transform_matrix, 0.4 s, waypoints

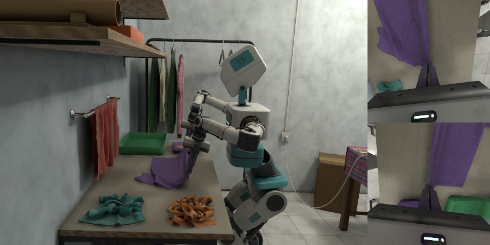R 393 -145 813, 22 0 -97, 97 5 22, 3. L 375 290 814, 23 0 -97, -97 -5 -23, 4. Base. Camera 407 1674 1349, 0 -98 -20, -100 -1 3
right matrix: -0.050 0.973 0.224 0.393 0.999 0.051 -0.001 -0.145 -0.012 0.224 -0.975 0.813; gripper: 0.003
left matrix: 0.045 -0.972 0.229 0.375 -0.999 -0.046 -0.002 0.290 0.013 -0.229 -0.973 0.814; gripper: 0.004
base: 0.000 0.000 0.000

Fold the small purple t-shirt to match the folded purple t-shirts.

right matrix: -0.050 0.990 0.129 0.354 0.999 0.050 0.001 -0.146 -0.006 0.128 -0.992 0.775; gripper: 0.000
left matrix: 0.045 -0.990 0.133 0.335 -0.999 -0.046 0.000 0.290 0.006 -0.133 -0.991 0.774; gripper: 0.001
